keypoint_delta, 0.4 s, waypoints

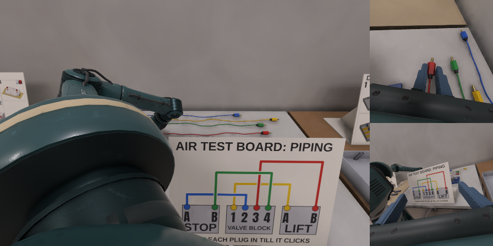R 435 208 -148, -39 10 91, 91 16 37, 110. L -182 497 564, -68 68 26, 36 1 93, 17. Base. Head 55 40. Camera 544, 0 64 77, 100 0 0

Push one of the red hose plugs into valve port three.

R500500500 L499320515531533469546535501 B500500500 E499500
